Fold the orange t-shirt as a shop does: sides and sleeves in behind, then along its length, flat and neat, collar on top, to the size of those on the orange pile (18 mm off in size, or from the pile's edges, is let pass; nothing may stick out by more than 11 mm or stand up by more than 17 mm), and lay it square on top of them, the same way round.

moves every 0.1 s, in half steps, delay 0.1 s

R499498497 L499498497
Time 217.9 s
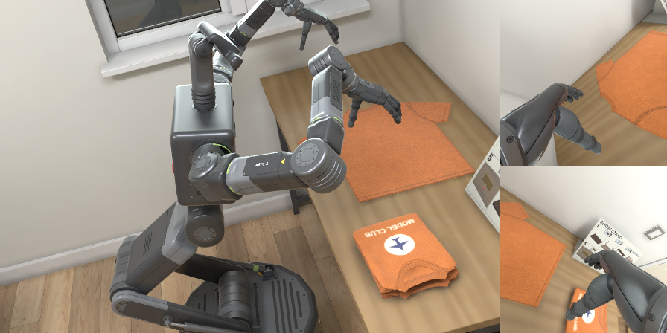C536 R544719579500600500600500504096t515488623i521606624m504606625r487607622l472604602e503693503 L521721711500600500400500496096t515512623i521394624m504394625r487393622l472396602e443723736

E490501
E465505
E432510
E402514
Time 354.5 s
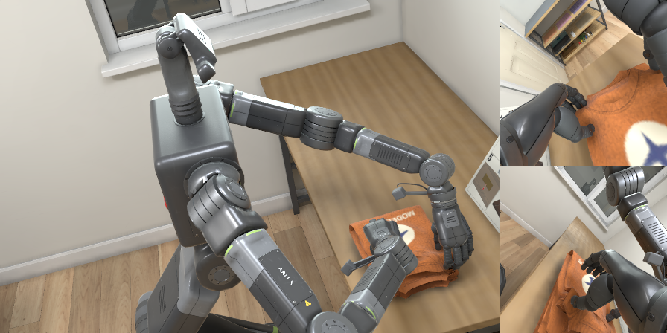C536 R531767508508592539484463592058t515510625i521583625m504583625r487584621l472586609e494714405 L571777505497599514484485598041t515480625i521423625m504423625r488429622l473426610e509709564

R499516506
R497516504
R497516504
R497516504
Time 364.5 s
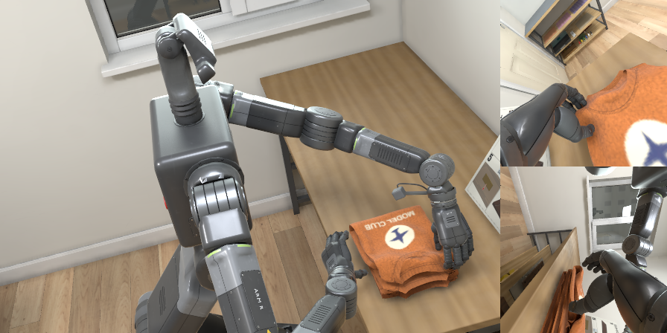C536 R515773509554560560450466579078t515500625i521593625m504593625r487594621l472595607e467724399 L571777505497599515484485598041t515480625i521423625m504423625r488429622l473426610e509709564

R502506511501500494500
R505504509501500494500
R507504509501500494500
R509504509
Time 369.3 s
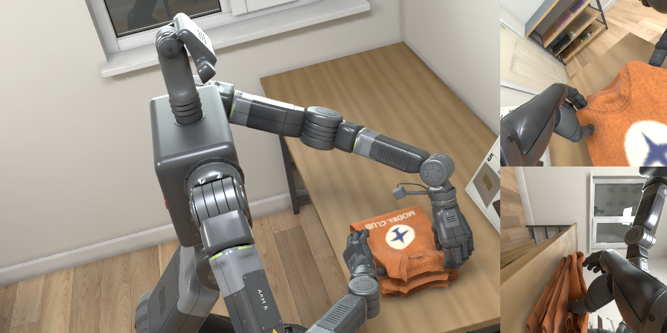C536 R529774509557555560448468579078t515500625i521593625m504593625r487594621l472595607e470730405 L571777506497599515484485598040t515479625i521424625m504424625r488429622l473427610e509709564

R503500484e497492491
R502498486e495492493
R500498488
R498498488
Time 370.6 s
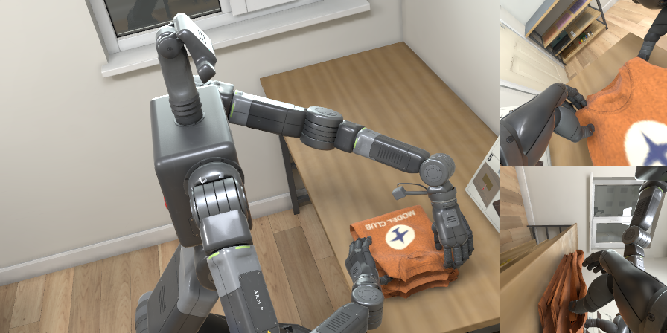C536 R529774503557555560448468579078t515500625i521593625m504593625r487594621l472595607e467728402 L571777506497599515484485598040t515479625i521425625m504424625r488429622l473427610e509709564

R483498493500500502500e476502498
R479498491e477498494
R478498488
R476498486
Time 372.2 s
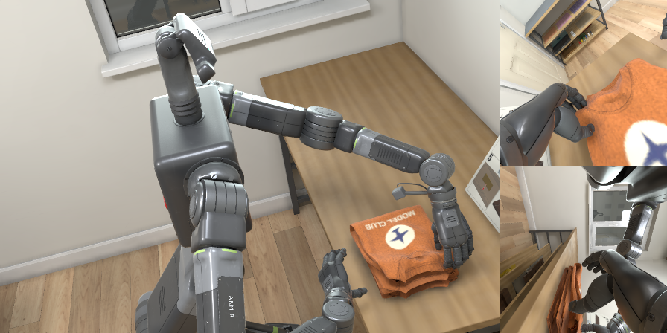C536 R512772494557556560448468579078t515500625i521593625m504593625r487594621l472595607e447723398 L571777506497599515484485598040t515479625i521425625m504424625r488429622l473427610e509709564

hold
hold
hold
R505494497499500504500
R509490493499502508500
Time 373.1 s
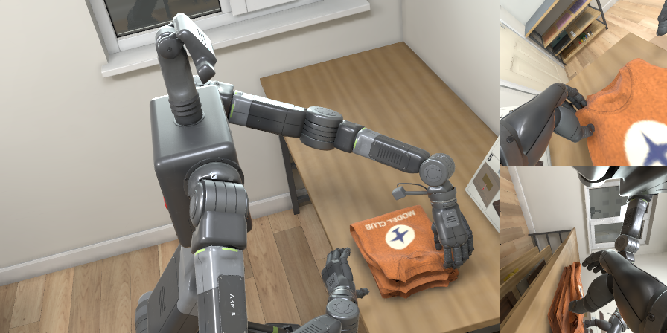C536 R514770492552561559452463580078t515500625i521593625m504593625r487594621l472595607e449721396 L571777506497599515484485598040t515479625i521425625m504424625r488429622l473427610e509709564

R528484488500502524500
R528482488500502526500
R532484489501502529500
R534488489501502529500
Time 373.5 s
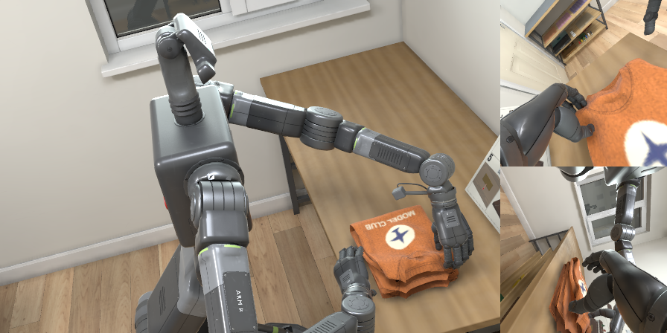C536 R519767489541570558461456581078t515500625i521593625m504593625r487594621l472595607e456718394 L571777506497599515484485598040t515479625i521425625m504424625r488429622l473427610e509709564

R538492492501500529500e542500505
R537494494501500529500e543506509
R539496496503498529500e542514515
R537498498504498527500
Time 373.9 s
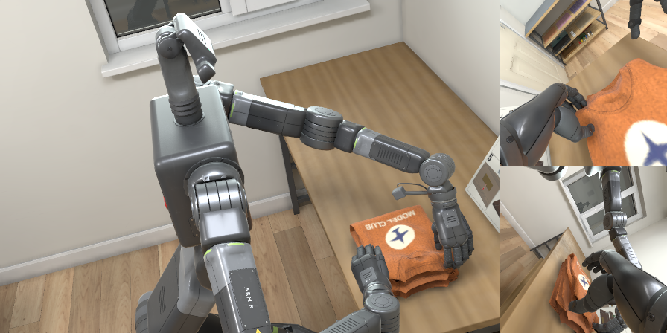C536 R526766487527576559470448580078t515500625i521593625m504593625r487594621l472595607e465718395 L571777506497599515484485598040t515479625i521425625m504424625r488429622l473427610e509709564

R539498498504498527500
R536498500504498525500
R536498502504498523500
R534500501505498519500
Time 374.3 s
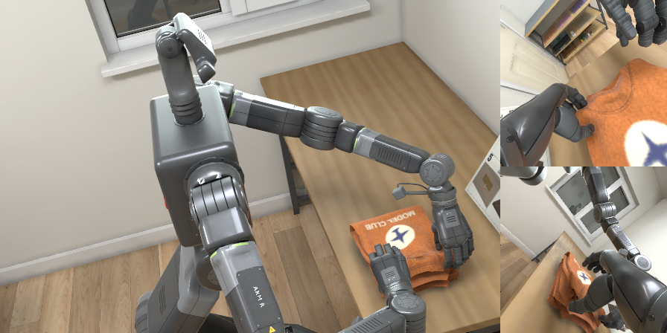C536 R533766486511578562479441578078t515500625i521593625m504593625r487594621l472595607e472722400 L571777506497599515484485598040t515479625i521425625m504424625r488429622l473427610e509709564

R530500503503498517500
R528500503504498515500
R522500504502498512500
R517500505502498511500
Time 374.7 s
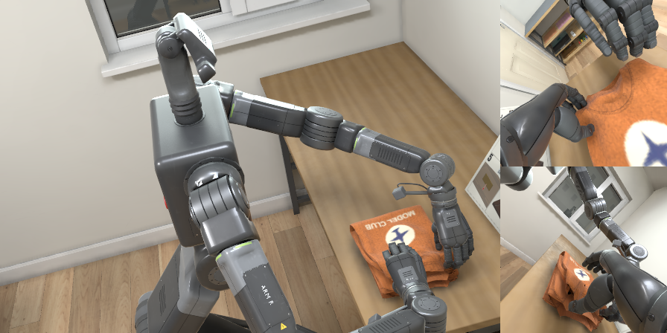C536 R539767487501577564485437576078t515500625i521593625m504593625r487594621l472595607e479726405 L571777506497599515484485598040t515479625i521425625m504424625r488429622l473427610e509709564

hold
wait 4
R498498500
hold
hold
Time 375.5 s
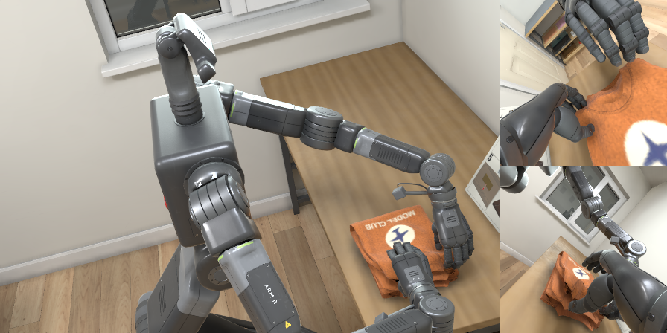C536 R541767487498576565487436575078t515500625i521593625m504593625r487594621l472595607e481727407 L571777506497599515484485598040t515479625i521425625m504424625r488429622l473427610e509709564

hold
R496498501500504500500t500504500i500494500m500494500r500493500l500496502
R494498501500508500500t500510500i500488500m500489500r500488500l500491502
R490498500500510502500t500511500i500488500m500488500r500487500l500489502
R490498500500512502500t500510500i500488500m500488500r500488500l500490500
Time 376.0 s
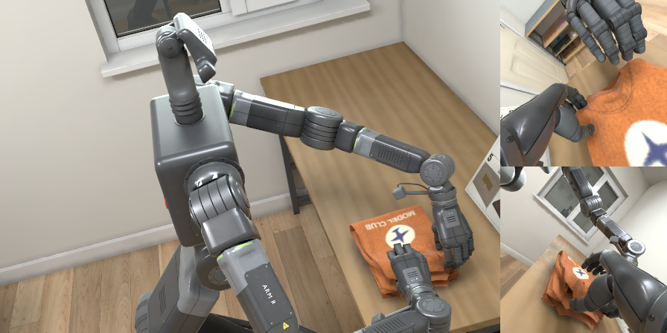C536 R540767487500576565490436576063t515507625i521584625m504585625r487584621l473586610e480727406 L571777506497599515484485598040t515479625i521425625m504424625r488429622l473427610e509709564

R490500500500516502500t500510500i500490500m500489500r500495500
R488500502500518500500t500509500i500495500m500495500r500495500l500497498
R486500502500520502500t500499500i500499500m500499500r500496500l500496499e471486479
R485500504500522502500t500508498i500493499m500496499e469484479
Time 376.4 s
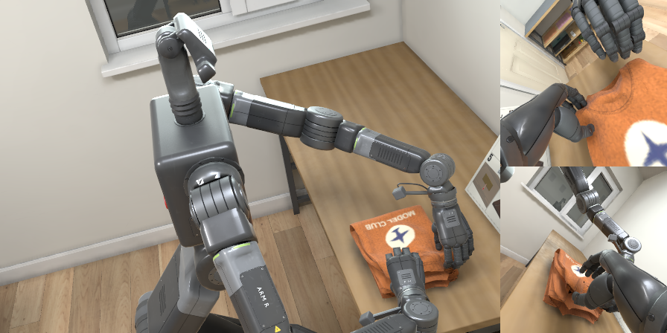C536 R538767487506576564499436576041t515518625i521574625m504574625r487575621l473578609e475726403 L571777506497599515484485598040t515479625i521425625m504424625r488429622l473427610e509709564

R485502504500524502500t500502500i500498500m500498500r500499500l500499500
R485502504500524502500t500507499i500497500m500498500l500499500
R487502504500524502500t501516497i499493499m500496499
R487502506502526500500t500499500i500501500m500501500
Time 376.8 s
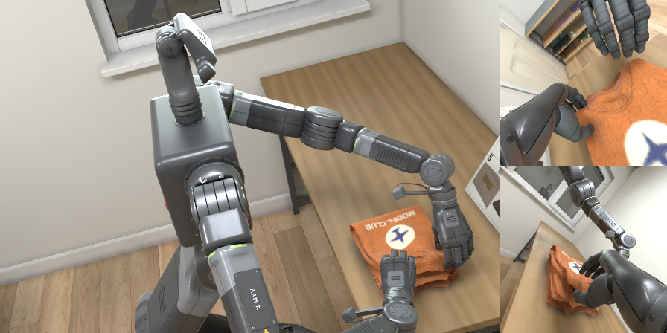C536 R536768487515577562513436576033t515523624i521570625m504572625r487573621l473575609e468723399 L571777506497599515484485598040t515479625i521425625m504424625r488429622l473427610e509709564

R489502506502528500500t500495501m500501500e452510498
R489502506500528502500e453512501
R491504509500526502500r500499500e459510502
R490504511500526500500i500501500e463506502
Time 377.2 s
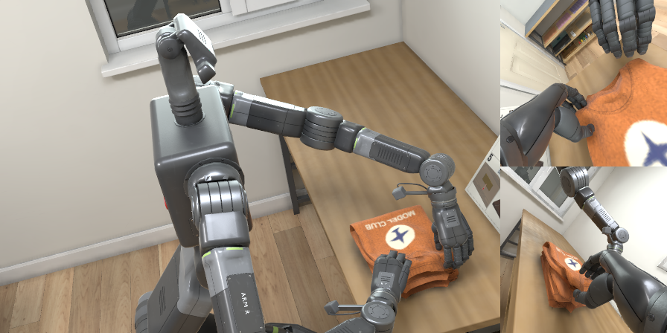C536 R534769488525577559527436572035t515522624i521571625m504572625r487573621l473575609e460724398 L571777506497599515484485598040t515479625i521425625m504424625r488429622l473427610e509709564

R490504513502526500500
R490506515502526502500
R492506515500524502500
R492506515500524500500
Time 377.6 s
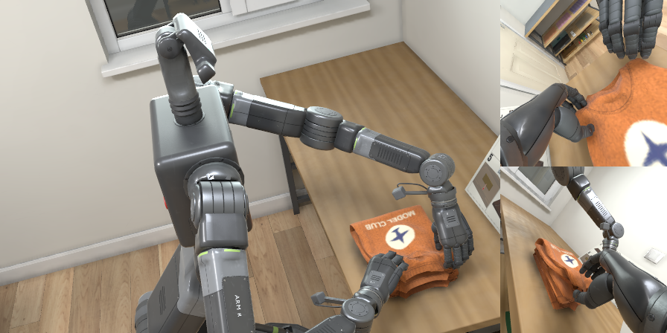C536 R533770489535577554540436565035t515522624i521572625m504572625r487572621l473575609e453726399 L571777506497599515484485598040t515479625i521425625m504424625r488429622l473427610e509709564

R494506513500522500500
R494506513500520500500
R496504514500516500500
R494502511500514500500
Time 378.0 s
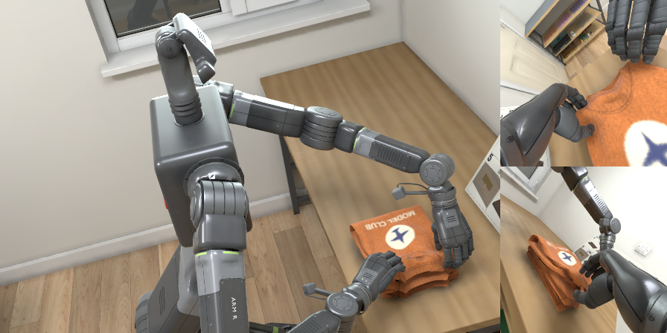C536 R532772492542577548550436558035t515522624i521572625m504572625r487572621l473575609e449729401 L571777506497599515484485598040t515479625i521425625m504424625r488429622l473427610e509709564

R496502510500512500500
R496502510500510500500
R499500508500506500500
hold
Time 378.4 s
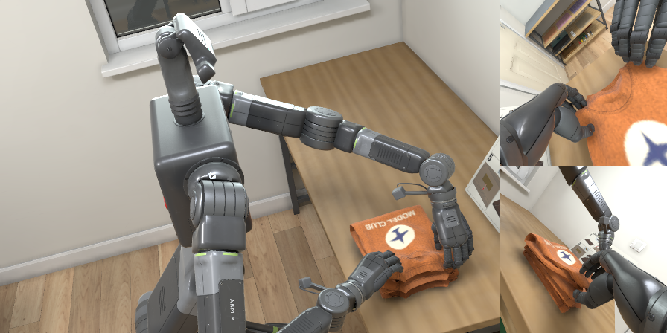C536 R531773493546577545554436554035t515522624i521572625m504572625r487572621l473575609e446731403 L571777506497599515484485598040t515479625i521425625m504424625r488429622l473427610e509709564

hold
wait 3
R502498502
hold
hold
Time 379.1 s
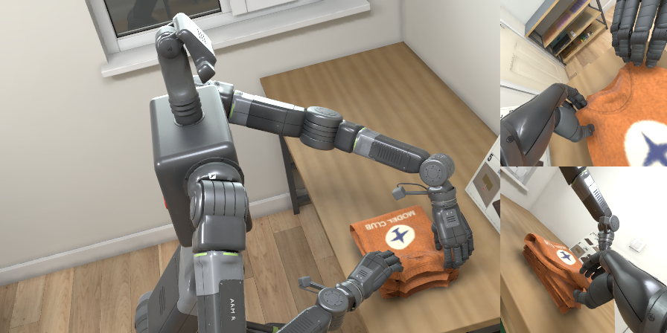C536 R532772493546577545554436554035t515522624i521572625m504572625r487572621l473575609e446731403 L571777506497599515484485598040t515479625i521425625m504424625r488429622l473427610e509709564

hold
R500498502500496500500
R500500502500492500500
R500500502500488500500
R500500502500484500500
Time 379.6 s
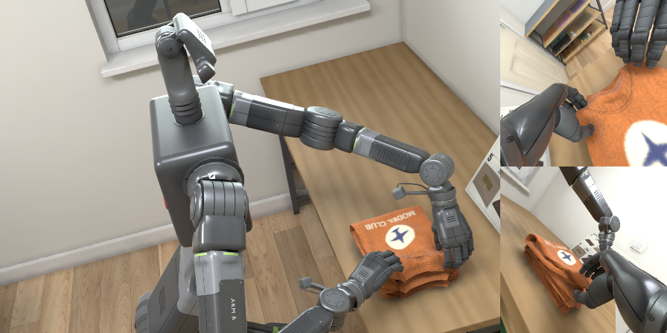C536 R532773493545577546553436555035t515522624i521572625m504572625r487572621l473575609e447731403 L571777506497599515484485598040t515479625i521425625m504424625r488429622l473427610e509709564

R502500502500482500500
R504500503500482500500
R502500502500480500500
R502500502500480500500e528492492
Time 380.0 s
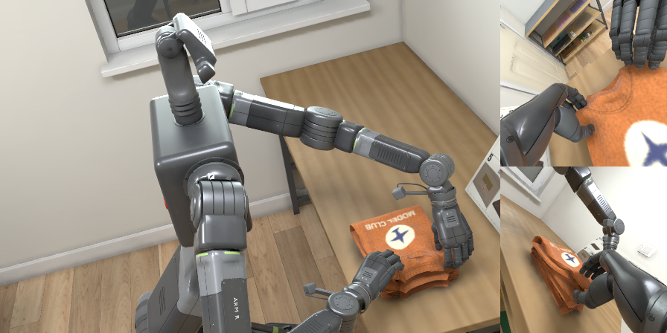C536 R532773494539577551546436561035t515522624i521572625m504572625r487572621l473575609e450730402 L571777506497599515484485598040t515479625i521425625m504424625r488429622l473427610e509709564

R501500504500478502500
R503500505500478502500
R503500505500478500500
R501500504500478500500
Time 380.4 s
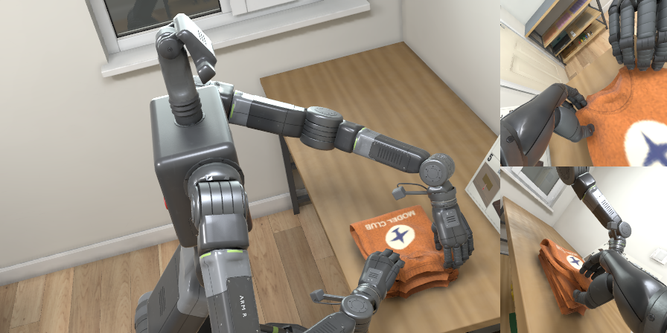C536 R532773494531577556537436567035t515522624i521572625m504572625r487572621l473575609e457728401 L571777506497599515484485598040t515479625i521425625m504424625r488429622l473427610e509709564

R503498505500476500500
R503498505500476500500
R505498507500478500500
R505498507500480500500
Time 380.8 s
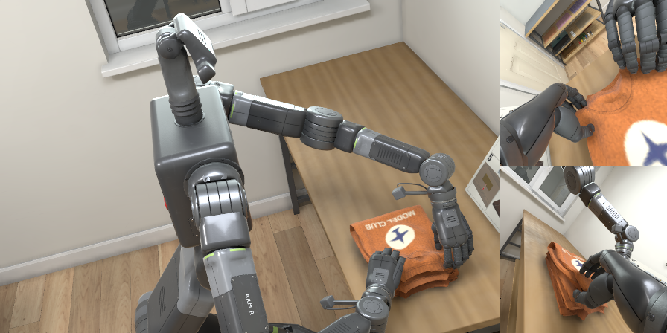C536 R532774495522577561526436572035t515522624i521572625m504572625r487572621l473575609e462728402 L571777506497599515484485598040t515479625i521425625m504424625r488429622l473427610e509709564

R509500508500480500500
R509500508500480500500
R509498508500480500500
R509496508500484500500
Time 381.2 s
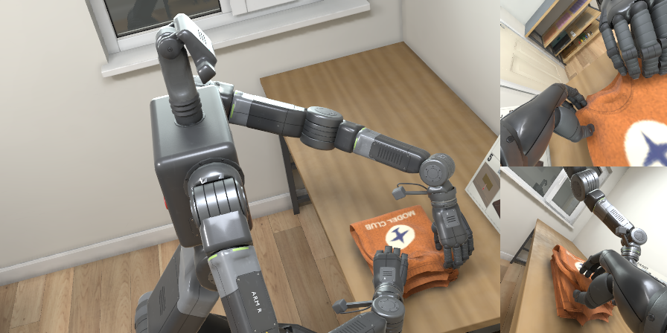C536 R534774496513576563515436575035t515522624i521572625m504572625r487572621l473575609e468730404 L571777506497599515484485598040t515479625i521425625m504424625r488429622l473427610e509709564

R507496505500486500500
R503496505500490500500
R501492504500492500500
R499488504
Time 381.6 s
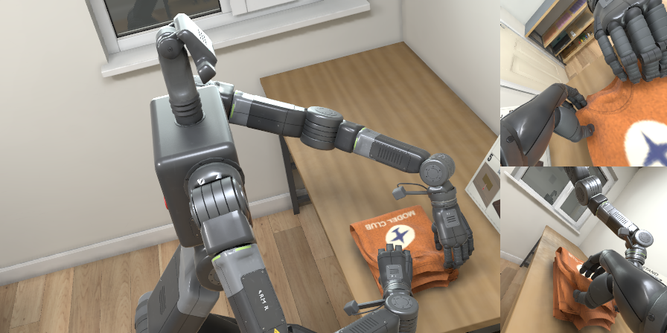C536 R535773497507576564508435576035t515522624i521572625m504572625r487572621l473575609e473731406 L571777506497599515484485598040t515479625i521425625m504424625r488429622l473427610e509709564

R502486502500496500500
R502484502500496500500
R504486503500494500500
R501486504500494500500
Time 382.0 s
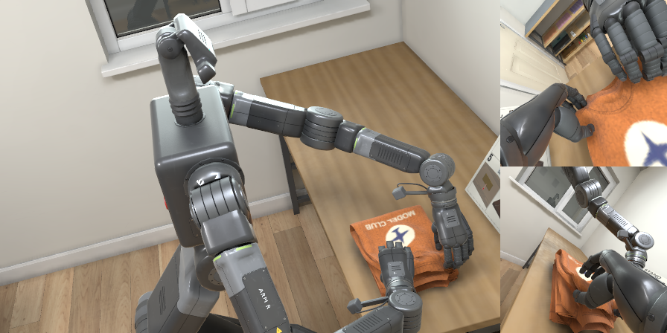C536 R535771498504576565505435576035t515522624i521572625m504572625r487572621l473575609e475730406 L571777506497599515484485598040t515479625i521425625m504424625r488429622l473427610e509709564

R503488505500496500500
R505488505500496500500
R508492503
R508494503500498500500e514494502
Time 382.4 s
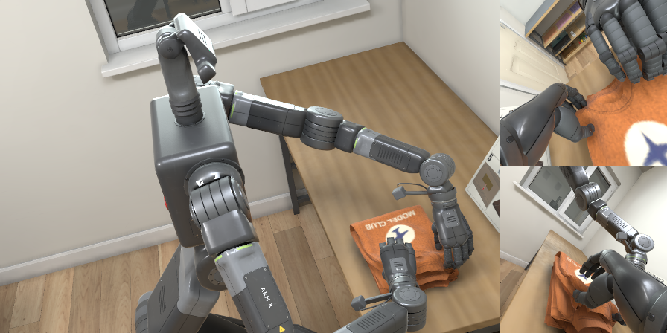C536 R536769498502576565503435576035t515522624i521572625m504572625r487572621l473575609e477730407 L571777506497599515484485598040t515479625i521425625m504424625r488429622l473427610e509709564

R506496503500498500500e512496502
R506498503
R505498505500498500500
R507496505
